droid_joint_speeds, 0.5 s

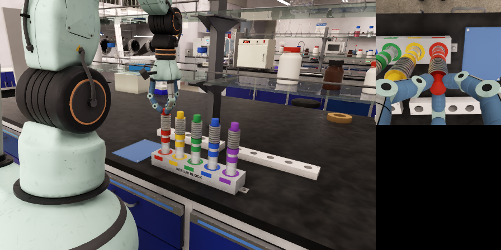R joints -7 -4 130 -1 45 -51, 310 43 1007, 0 1 -100, 52 86 1, 14, tips 0 -15 145, 12 7 145, -13 8 145. Torso joints 260. Base. Camera -284 -437 1205, 79 53 -31, 56 -83 2

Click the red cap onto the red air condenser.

[0.00, -0.05, -0.02, 0.00, 0.07, 0.00, 1.00, 0.000, 0.003, -0.001, -0.005, -0.002, -0.004, 0.004, -0.002, -0.004, 0.000, 0.000, 0.000, 0.000]
